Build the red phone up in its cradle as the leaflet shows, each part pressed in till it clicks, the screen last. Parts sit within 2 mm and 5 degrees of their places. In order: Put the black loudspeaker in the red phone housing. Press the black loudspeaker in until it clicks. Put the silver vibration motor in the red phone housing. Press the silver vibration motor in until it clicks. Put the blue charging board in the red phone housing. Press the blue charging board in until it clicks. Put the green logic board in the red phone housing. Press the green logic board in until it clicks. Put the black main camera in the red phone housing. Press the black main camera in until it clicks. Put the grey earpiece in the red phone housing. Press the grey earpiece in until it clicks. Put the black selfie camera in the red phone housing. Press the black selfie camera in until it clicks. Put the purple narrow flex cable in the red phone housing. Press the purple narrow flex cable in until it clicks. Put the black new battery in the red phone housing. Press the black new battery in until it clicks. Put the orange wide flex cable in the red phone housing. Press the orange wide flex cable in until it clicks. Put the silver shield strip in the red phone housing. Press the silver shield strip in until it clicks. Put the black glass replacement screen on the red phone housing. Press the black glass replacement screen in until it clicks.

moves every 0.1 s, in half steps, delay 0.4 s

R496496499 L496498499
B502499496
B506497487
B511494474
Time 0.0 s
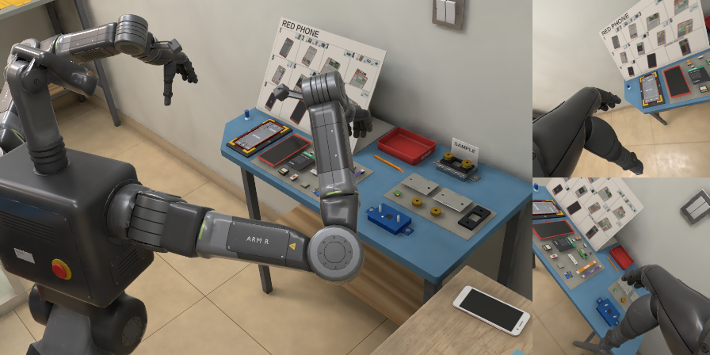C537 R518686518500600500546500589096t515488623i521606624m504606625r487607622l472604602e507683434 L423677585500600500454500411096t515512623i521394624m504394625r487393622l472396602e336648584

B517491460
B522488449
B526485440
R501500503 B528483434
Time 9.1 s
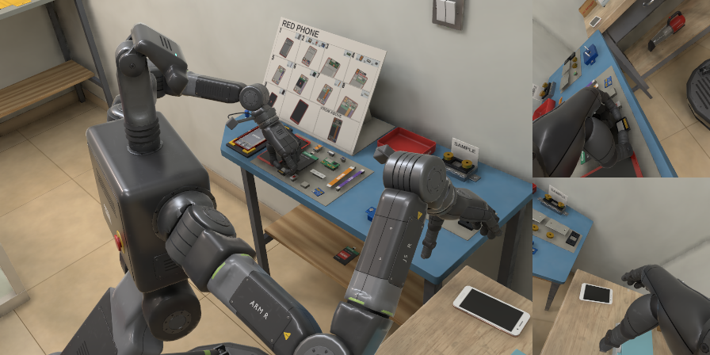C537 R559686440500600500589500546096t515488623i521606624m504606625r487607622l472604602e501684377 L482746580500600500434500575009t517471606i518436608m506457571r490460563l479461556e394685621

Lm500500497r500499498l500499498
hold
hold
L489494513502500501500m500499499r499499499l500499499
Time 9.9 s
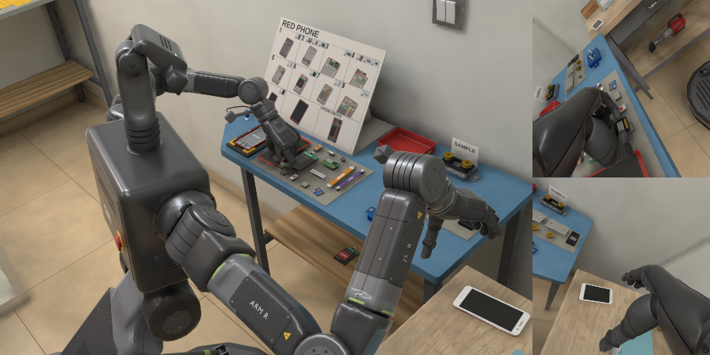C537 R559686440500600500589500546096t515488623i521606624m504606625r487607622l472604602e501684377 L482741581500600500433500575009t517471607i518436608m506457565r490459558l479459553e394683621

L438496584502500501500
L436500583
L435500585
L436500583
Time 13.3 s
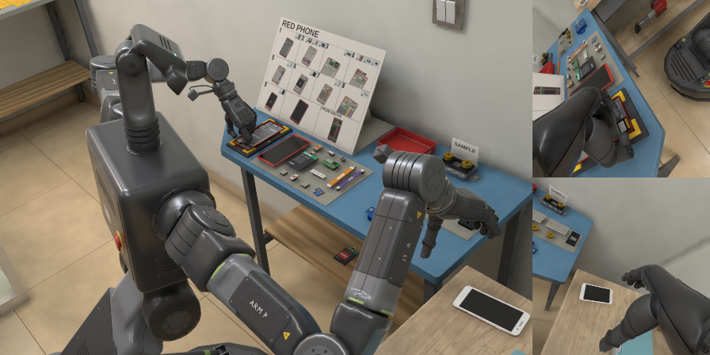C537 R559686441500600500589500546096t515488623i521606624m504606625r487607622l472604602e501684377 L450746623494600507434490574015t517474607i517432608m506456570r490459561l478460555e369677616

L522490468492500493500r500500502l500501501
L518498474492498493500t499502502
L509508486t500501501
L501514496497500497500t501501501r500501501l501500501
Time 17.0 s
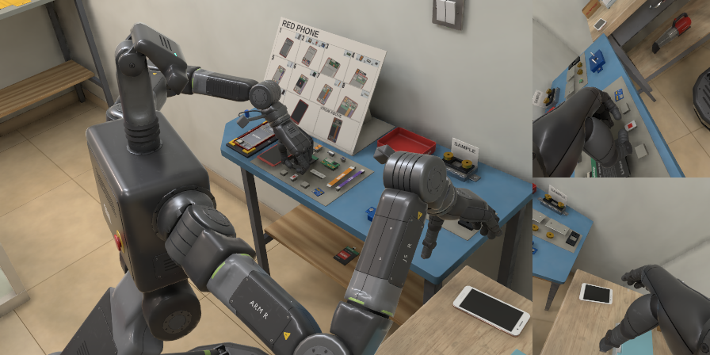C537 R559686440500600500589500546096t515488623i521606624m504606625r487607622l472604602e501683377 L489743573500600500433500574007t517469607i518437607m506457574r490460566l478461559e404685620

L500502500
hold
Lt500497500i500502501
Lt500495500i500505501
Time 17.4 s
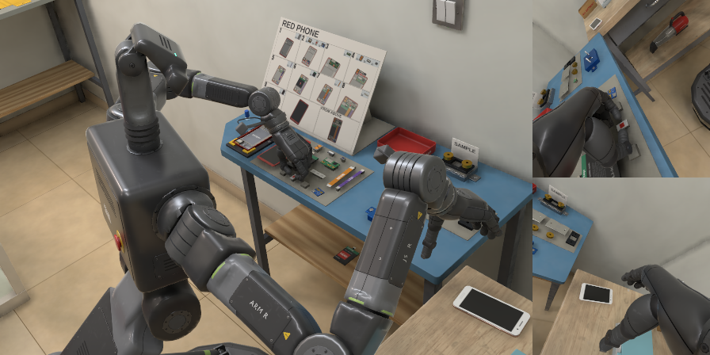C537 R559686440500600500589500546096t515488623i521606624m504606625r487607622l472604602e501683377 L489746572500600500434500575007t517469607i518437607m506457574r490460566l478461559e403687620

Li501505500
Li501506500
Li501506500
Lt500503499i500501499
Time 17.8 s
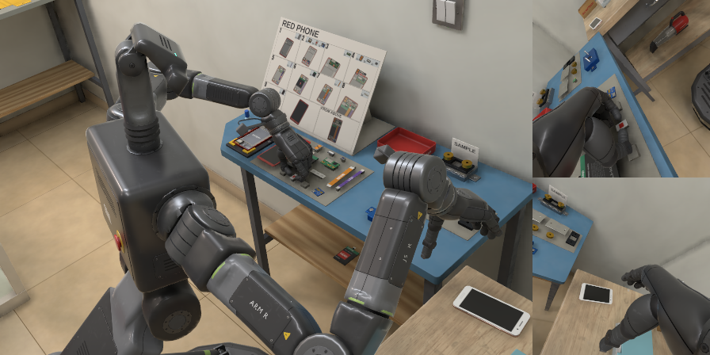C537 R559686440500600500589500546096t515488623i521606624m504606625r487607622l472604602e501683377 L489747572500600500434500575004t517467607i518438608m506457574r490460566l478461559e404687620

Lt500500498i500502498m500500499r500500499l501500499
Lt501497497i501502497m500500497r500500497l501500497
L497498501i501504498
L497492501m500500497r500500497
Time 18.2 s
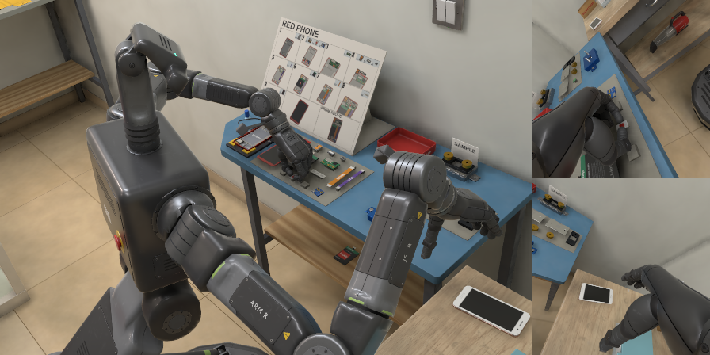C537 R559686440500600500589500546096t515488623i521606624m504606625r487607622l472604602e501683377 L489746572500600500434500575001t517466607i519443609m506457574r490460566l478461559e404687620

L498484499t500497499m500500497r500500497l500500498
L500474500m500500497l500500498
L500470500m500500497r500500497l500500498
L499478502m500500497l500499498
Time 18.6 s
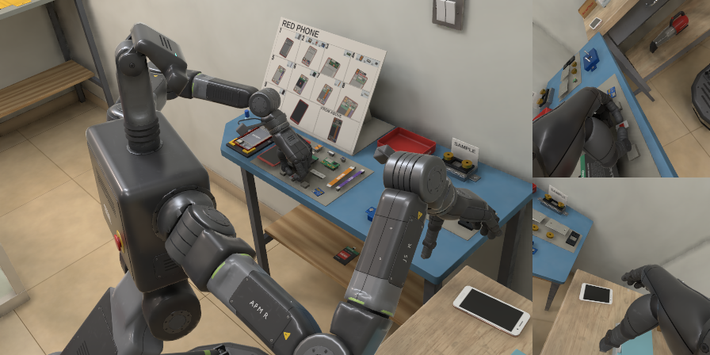C537 R559686440500600500589500546096t515488623i521606624m504606625r487607622l472604602e501683377 L489746572500600500434500575001t518466606i519443608m506456571r490460563l479460557e403687620

hold
L497498501m500500497r500499498l500499498
hold
hold
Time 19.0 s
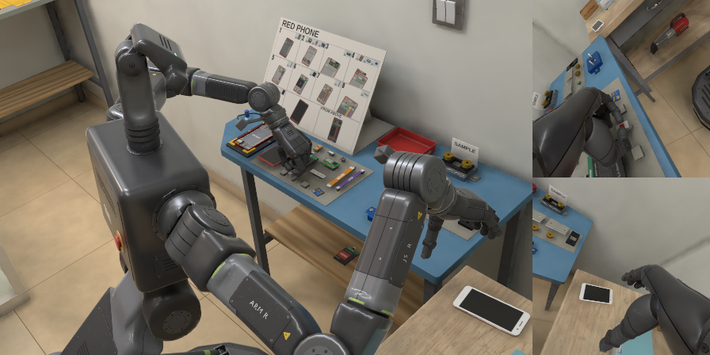C537 R559686440500600500589500546096t515488623i521606624m504606625r487607622l472604602e501683377 L489742572500600500434500575001t518466606i519443608m506456568r490460560l479460554e403685620

Lm500499499r500498499
hold
hold
hold
L486494516
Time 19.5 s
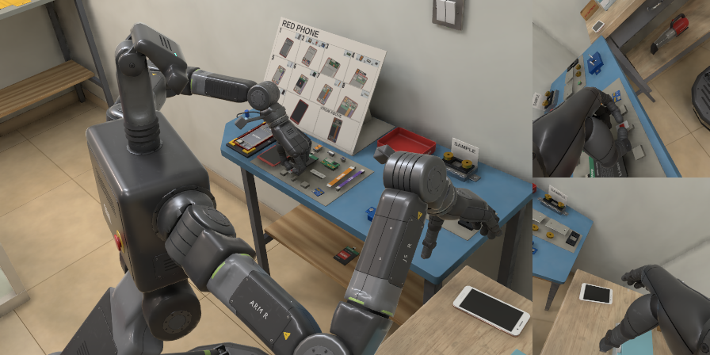C537 R559686440500600500589500546096t515488623i521606624m504606625r487607622l472604602e501683377 L489742572500600500434500575002t518466606i519443608m506456564r490458557l478459552e403685620

L471490534498498499500
L454488556
L445490571500496500500
L435494585
L429498591
L428498593500498500500
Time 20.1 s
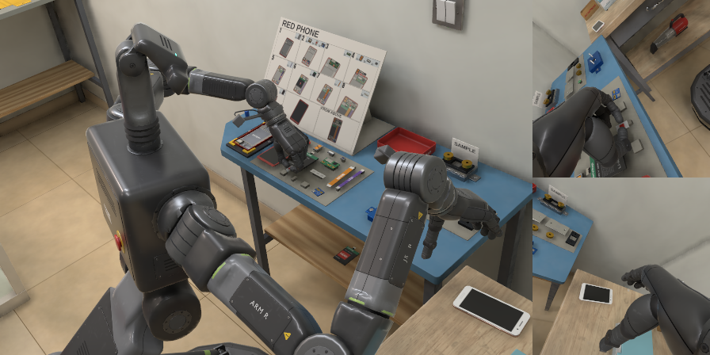C537 R560686440500600500589500546096t515488623i521606624m504606625r487607622l472604602e501683377 L486741575500600500433500575002t518466606i519443608m506455564r490458557l478459552e399684621

L428500593499496502500
L428498593
L430500589500498500500
L439510580500498500500
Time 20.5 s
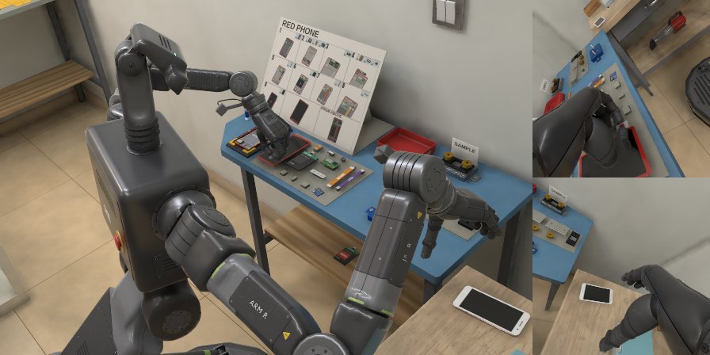C537 R559686440500600500589500546096t515488623i521606624m504606625r487607622l472604602e501683377 L474740591501600500432500573002t518466606i519443608m506455564r490458557l478459552e384681620

L452520563500496500500
L469528540
L484526522
L495518507501498503500
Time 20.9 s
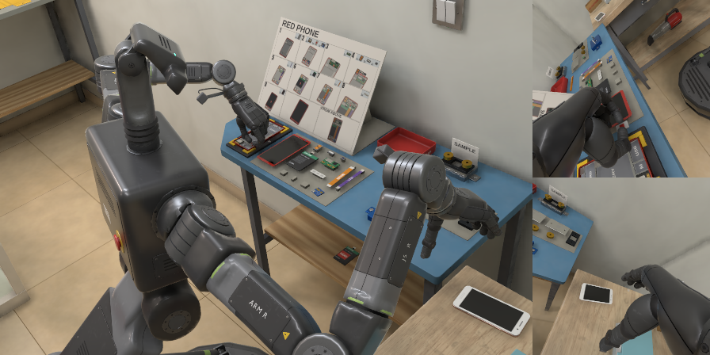C537 R559686441500600500589500546096t515488623i521606624m504606625r487607622l472604602e501683377 L458740612501600500430501572002t518466606i519443608m506455564r490458557l478459552e369676616

hold
hold
hold
hold
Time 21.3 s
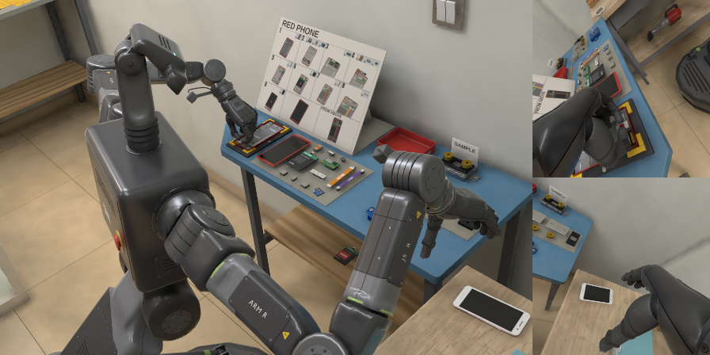C537 R559686441500600500589500546096t515488623i521606624m504606625r487607622l472604602e501683377 L452745619501600500429501571002t518466606i519443608m506455564r490458557l478459552e367676615

hold
L503498499
hold
hold
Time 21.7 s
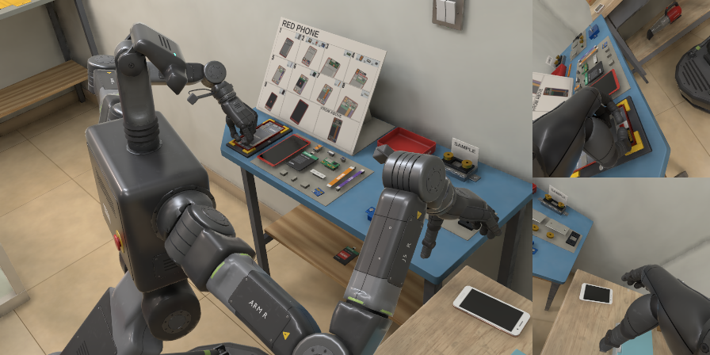C537 R559686441500600500589500546096t515488623i521606624m504606625r487607622l472604602e501683377 L452745619500600500429500570002t518466606i519443608m506455564r490458557l478459552e367676615

hold
L503504499502498501500
L504506499504498501500i500503499
L504504499t500499500i500501500
Lt500501500i500499500
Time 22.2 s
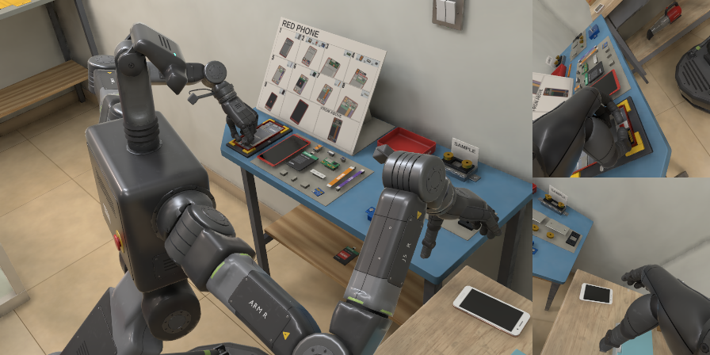C537 R559686441500600500589500546096t515488623i521606624m504606625r487607622l472604602e501683377 L452745619500600500429500570002t518466606i519443608m506455564r490458557l478459552e367676615

Lt500502500i500498500
Lt500503500i500497500
Lt500502500i499496500m500501504r500501502l500501502
Lm500500506r500501504l500501504
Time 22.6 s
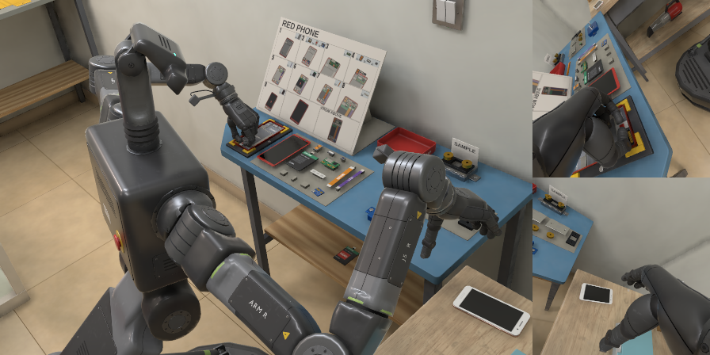C537 R559686441500600500589500546096t515488623i521606624m504606625r487607622l472604602e501683377 L453746619499600502428498570002t518466607i519443608m506455564r490458557l478459552e368677616

Lt500499500m500500506l500501503
Lt500502500i500497500m500500506
L501492498498500499500t499507500i499492500m500501504r500500502l500500502
L504484495496500499500t499513501i498487500m500500503
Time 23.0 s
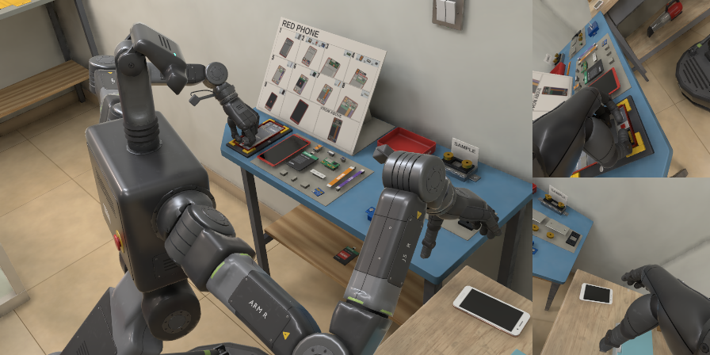C537 R559686441500600500589500546096t515488623i521606624m504606625r487607622l472604602e501683377 L453746619499600502428498569006t518469606i518439608m506456567r490459559l478460554e368677616

L510476489495500496500t498514503i497483503r500500502
L515476482495500496500t497514508i498485508r499500502l501500502
L519482477496500494500i499490508
L522492474r500500502
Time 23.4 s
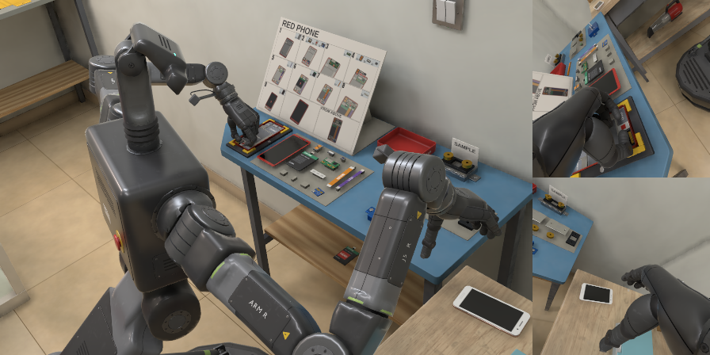C537 R559686441500600500589500546096t515488623i521606624m504606625r487607622l472604602e501683377 L453745618500600501428499570016t517475607i517431608m507457573r490459562l478460557e368677616

L519500477495500496500t499503502l500500501
L514502484495500496500t500502501r500501501l500501501
L506508494t501501501r500501501
L501514498
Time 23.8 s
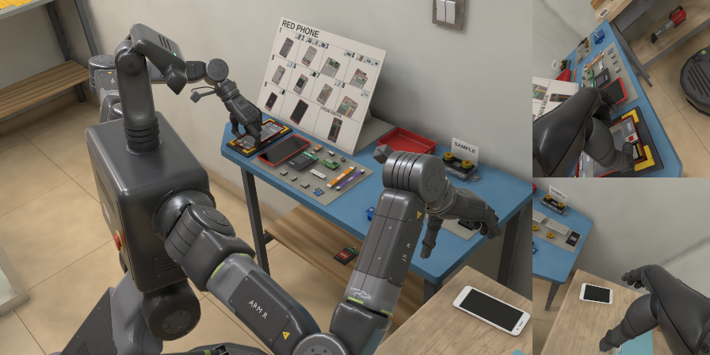C537 R559686441500600500589500546096t515488623i521606624m504606625r487607622l472604602e501683377 L457742614503600498428504569038t514489614i515416616m507456574r490459564l479460559e368677616

L496522501
L494528500
L494530500
hold
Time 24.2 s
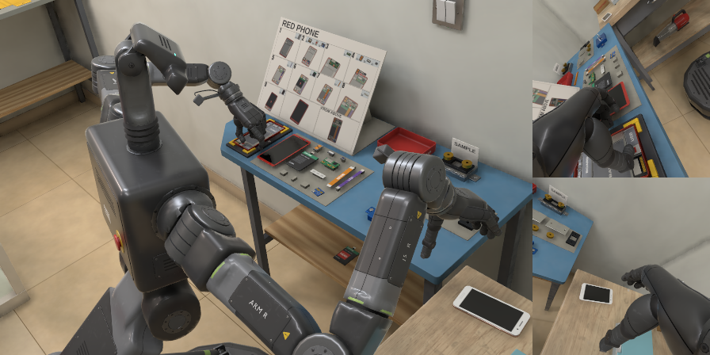C537 R559686441500600500589500546096t515488623i521606624m504606625r487607622l472604602e501683377 L459743612505600496428506569039t515490615i515416617m507456574r490460566l478461560e370678616

Lt503503502
hold
Lt504504503
L499510497t503496494i501505492
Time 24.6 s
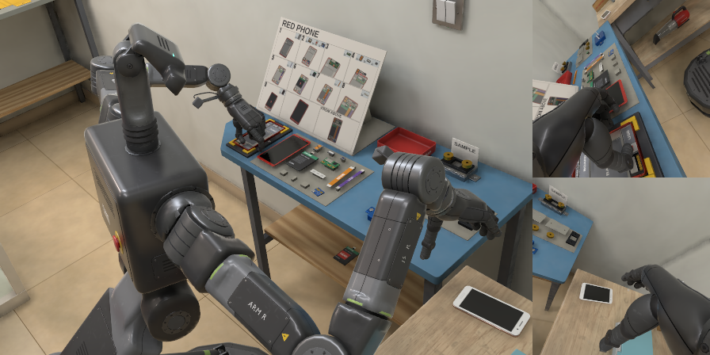C537 R559686440500600500589500546096t515488623i521606624m504606625r487607622l472604602e501683377 L458744612505600498428505569037t513488613i515416617m507456574r490460566l478461560e369677616

L499490496t503490493i501511491
L516474478494502498500t503488494i501511493
L540464453498506499500t500498500i500501500
L560476428500510500500t501488496i502511495m500500498r500500498l501499498
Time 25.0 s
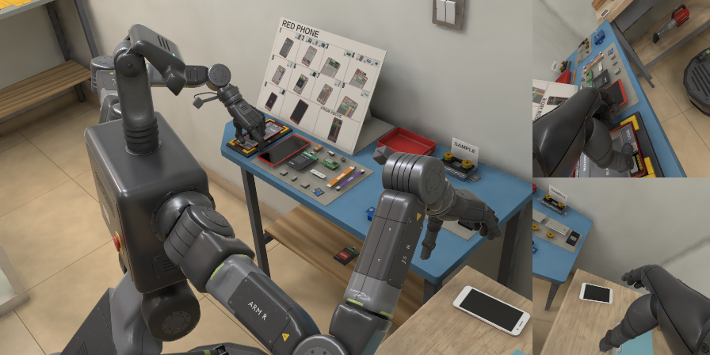C537 R559686440500600500589500546096t515488623i521606624m504606625r487607622l472604602e501683377 L458744612504600498428504569037t513489613i515417615m507456574r490460566l478461560e369678616

L571488419502510501500t500498499i500503499m500500501r500500501l501500500
L575496414502510501500t500500498i500504498m500500501r500500501
L575498414502510501500t501493498i501508498m500500499r500500499l500500499
L573498414502510501500t500502501i499498501m499500500r499500500l500500501e588522508
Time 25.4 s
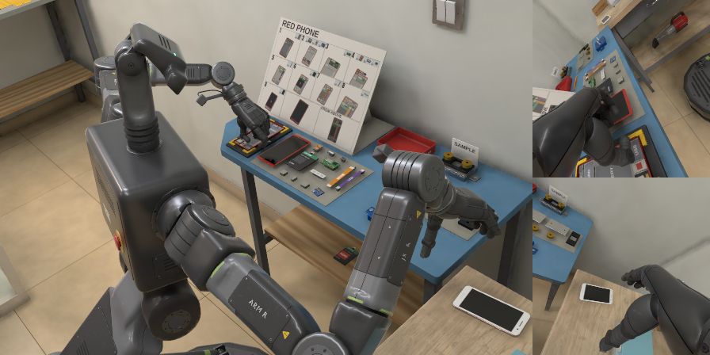C537 R559686440500600500589500546096t515488623i521606624m504606625r487607622l472604602e501683377 L465740604504600496431505572022t516479608i516427609m507456573r490460566l479461559e374679618

L573498414502510501500t500502501i499496501r500500501e594518504
L573498414502510501500m500500501r500500501l500500501e601516498
L573498416502510501500
L571500415502510501500
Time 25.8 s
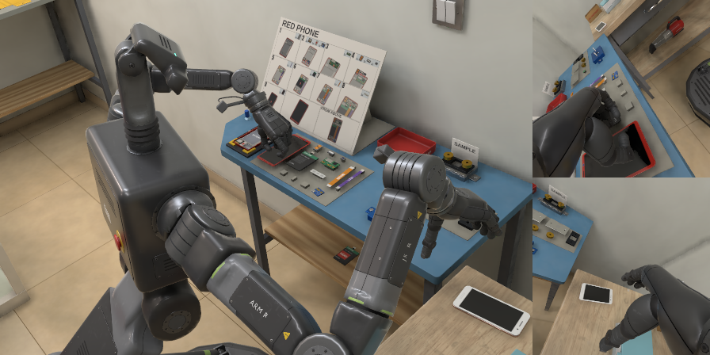C537 R559686441500600500589500546096t515488623i521606624m504606625r487607622l472604602e501683377 L480740588503600497436504577011t517472605i518436606m506456573r490460565l479461559e390685620

L568504418502510501500
L559508430502510501500
L548510443502510501500
L531508462501508498500e548504483
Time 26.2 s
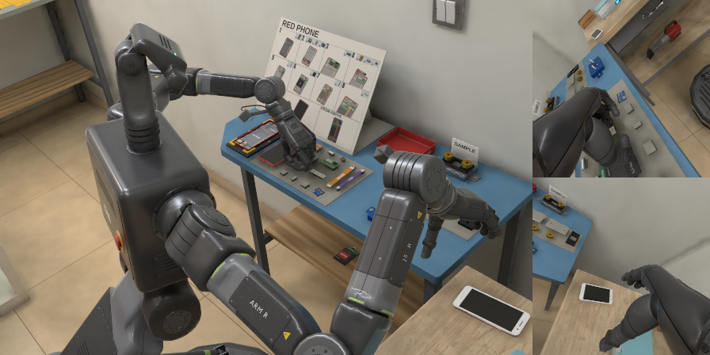C537 R559686440500600500589500546096t515488623i521606624m504606625r487607622l472604602e501683377 L494739573501600498441502581020t517477607i517429607m506456574r490460566l479461560e405687620

L513504481501506498500
hold
hold
hold
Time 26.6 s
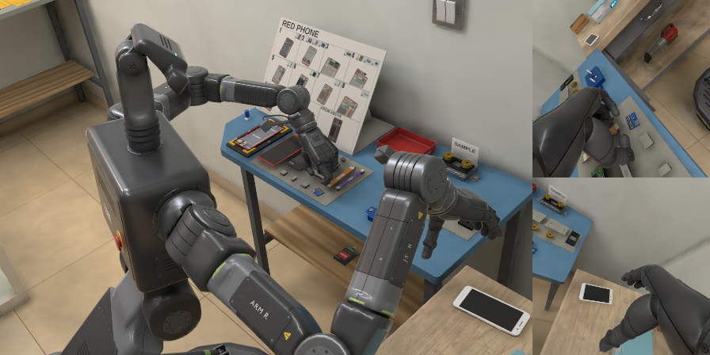C537 R560686440500600500589500546096t515488623i521606624m504606625r487607622l472604602e501683377 L506742559500600500447500585020t517477607i517429607m506456574r490460566l479461560e426691615

L497498501
hold
L497498503
L494498504
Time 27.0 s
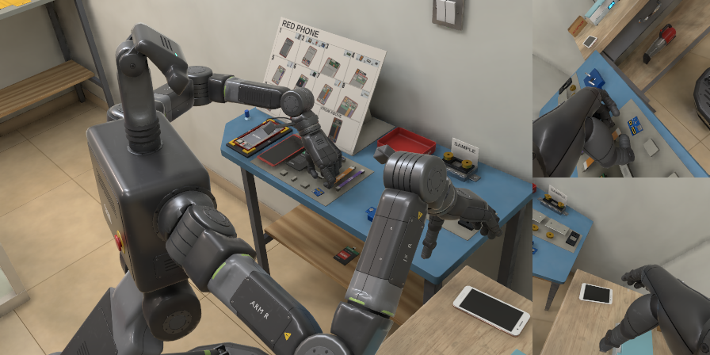C537 R559686440500600500589500546096t515488623i521606624m504606625r487607622l472604602e501683377 L506742558500600500448500585020t517477607i517429607m506456574r490460566l479461560e427691614

hold
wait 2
L497508497
L493520495
L492528493
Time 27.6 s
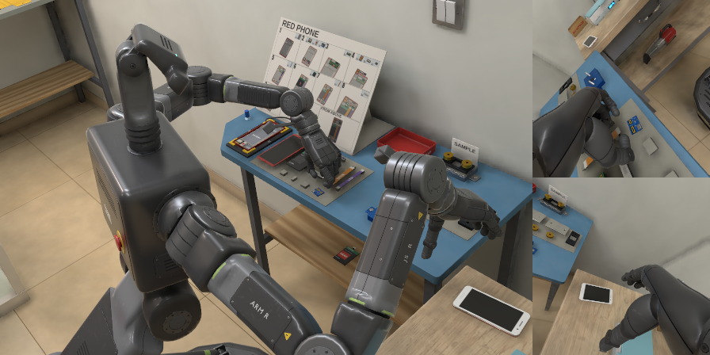C537 R559686440500600500589500546096t515488623i521606624m504606625r487607622l472604602e501683377 L506742559501600500448500585020t517477607i517429607m506456574r490460566l479461560e426691615

L493526495
L495522496
L496516499
L497510501
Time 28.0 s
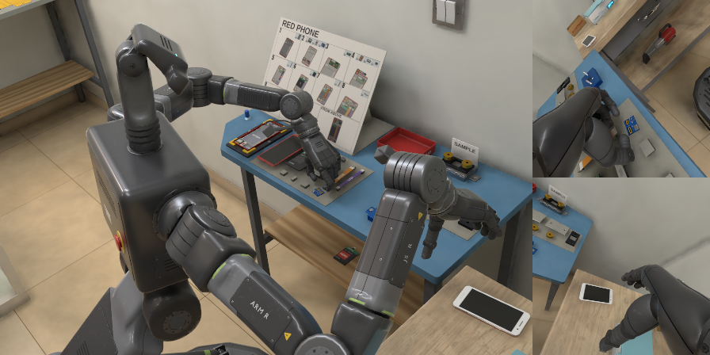C537 R560686440500600500589500546096t515488623i521606624m504606625r487607622l472604602e501683377 L505745558500600500448500585020t517477607i517429607m506456574r490460566l479461560e426692614

L499506502
hold
L497502501i500500501
Lt500497500i500502501
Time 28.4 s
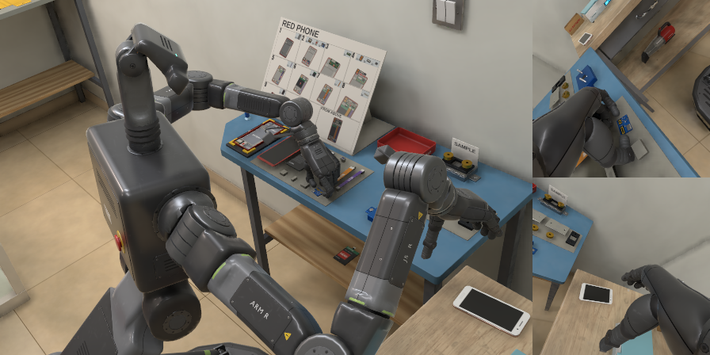C537 R560686440500600500589500546096t515488623i521606624m504606625r487607622l472604602e501683377 L505749557500600500448501585020t516477607i517429607m506456574r490460566l479461560e426694614

Lt501495500i501504501
Li501505501
Li501505500
Li500505500
Lt500502500i499500500
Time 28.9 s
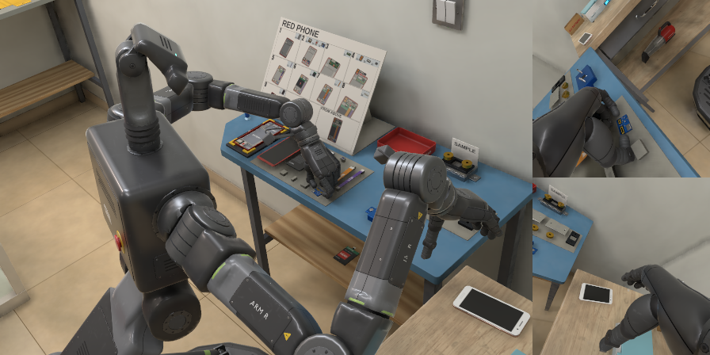C537 R559686440500600500589500546096t515488623i521606624m504606625r487607622l472604602e501683377 L505749557501600500448501585017t517475606i517431607m506456574r490460566l479461560e426694614

Lt500500499i500502499m500500499r500500499l500500499
Lt500498499i501503499m500500497r500500497l501500497
Lt500497499i501504499
L497494503m500500497r500500497
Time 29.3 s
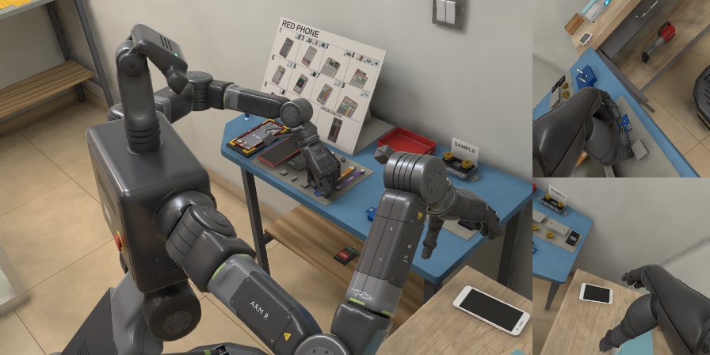C537 R559686440500600500589500546096t515488623i521606624m504606625r487607622l472604602e501683377 L505749557501600500448501585013t517474606i517434607m506456574r490460566l479461560e426694614

L497486501m500500497r500500497l501500497
L497464501m500500497
L497450501m500500497r500500497
L497460501500500500500m500500497r500499497l500499498
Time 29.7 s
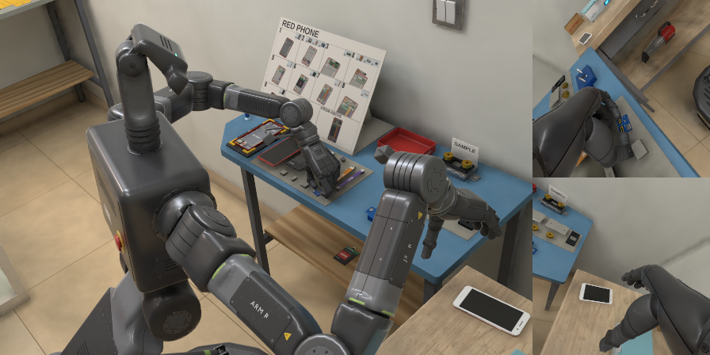C537 R559686440500600500589500546096t515488623i521606624m504606625r487607622l472604602e501683377 L505749557500600500448500585013t517473606i518434607m506456571r490460563l479461557e426694614

hold
Lm500499498
Lr499499499l500499499
hold
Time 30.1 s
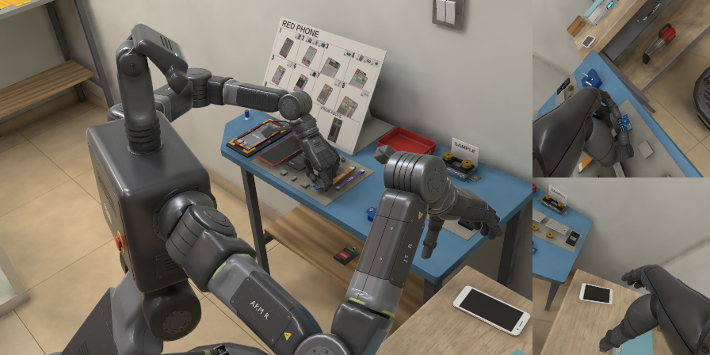C537 R559686440500600500589500546096t515488623i521606624m504606625r487607622l472604602e501683377 L505742557500600500448500585013t517473606i518434608m506456567r490460560l479461554e426692615

L493494508
L481490523498496499500m500500499r500499499
L466488541498494499500e451486518
L451490559498492499500e430484524
L441492570499492497500e415484523
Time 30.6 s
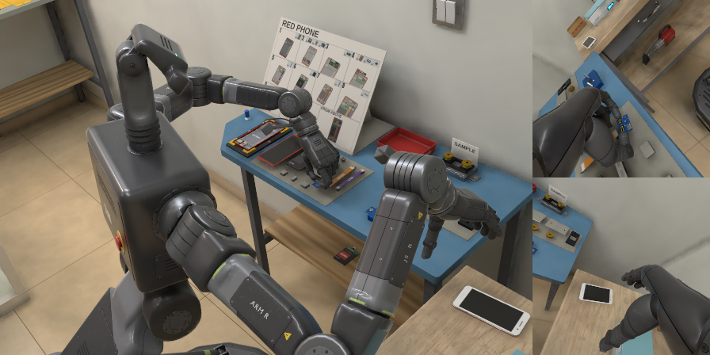C537 R560686440500600500589500546096t515488623i521606624m504606625r487607622l472604602e501683377 L505742558500600500448500585013t518473606i518434608m506455565r490459558l478459553e426691615

L436496579496492499500e408486520
L432496582496492499500
L431500586498492499500
L432498584498494499500
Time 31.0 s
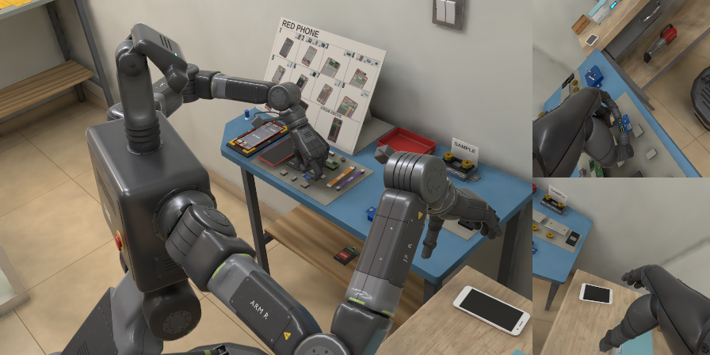C537 R559686440500600500589500546096t515488623i521606624m504606625r487607622l472604602e501683377 L496740568501600499444502583013t518473606i518434608m506455564r490458558l479459552e413689619

L432498584498494499500
L432498584498492499500
L431500586498492499500
L432500584498492499500
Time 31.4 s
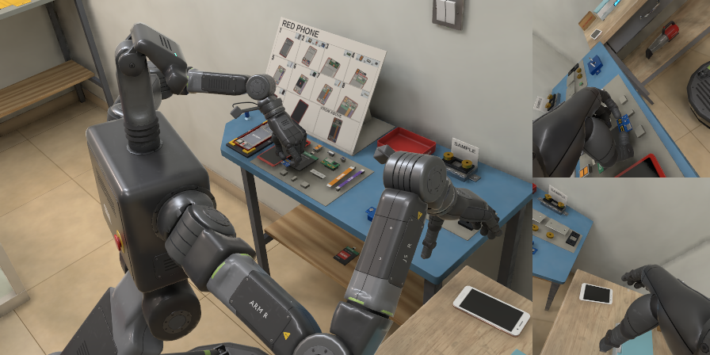C537 R559686440500600500589500546096t515488623i521606624m504606625r487607622l472604602e501683377 L483740584503600497440504580013t518473606i518434608m506455564r490458558l479459552e394686620

L434500585498492499500
L438504578498492499500
L447512566498494499500
L462520546498494499500
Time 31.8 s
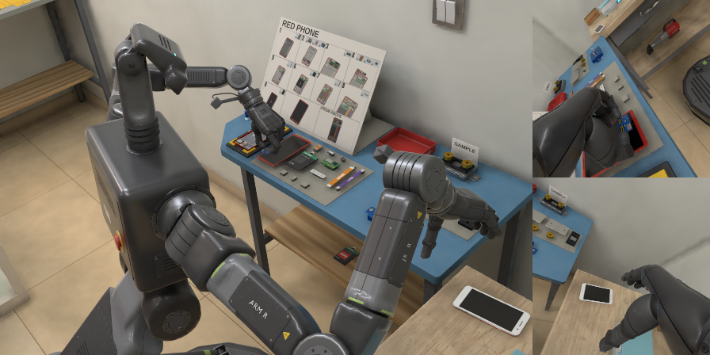C537 R559686441500600500589500546096t515488623i521606624m504606625r487607622l472604602e501683377 L469740601504600496436506576013t518473606i518434608m506455564r490458558l479459552e378681619

L478526526
L492522510
hold
L500502500
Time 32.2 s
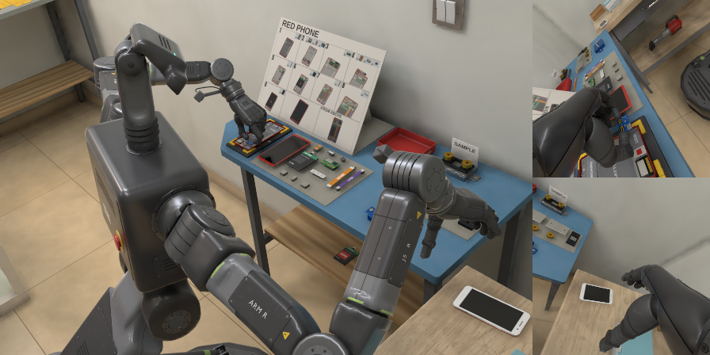C537 R559686441500600500589500546096t515488623i521606624m504606625r487607622l472604602e501683377 L459741613505600495432507573013t518473606i518434608m506455564r490458558l479459552e371678617

hold
hold
hold
hold
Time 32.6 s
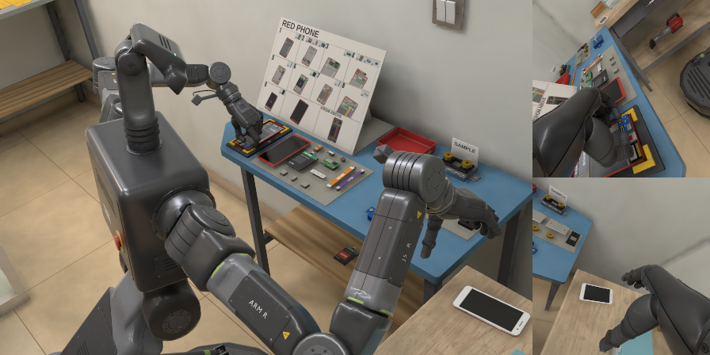C537 R559686441500600500589500546096t515488623i521606624m504606625r487607622l472604602e501683377 L457745615505600494431508572013t518473606i518434608m506455564r490458558l479459552e370678616

L503500499
hold
hold
L500498500
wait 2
L500502500
L498506499501502498500t500499499i500504499
Li500501500
Lt500501500i500499500
Li500498500
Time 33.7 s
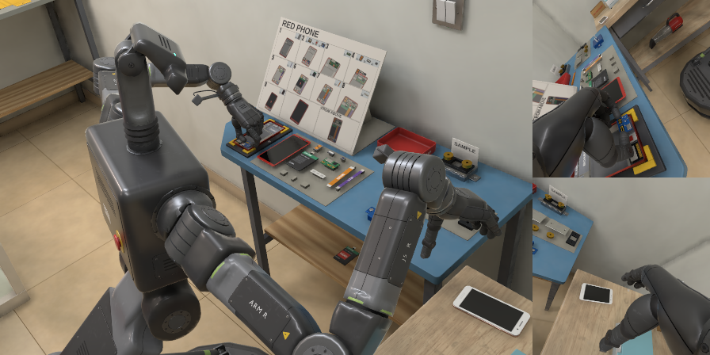C537 R559686441500600500589500546096t515488623i521606624m504606625r487607622l472604602e501683377 L457745615505600494431508572013t518473606i518434608m506455564r490458558l479459552e370679616

Lt500503500
Li500497500m500501504r500500502l500501502
Lt499502500m500501507r500500504l501502503
Li499498500m500501507r500501503l500501505
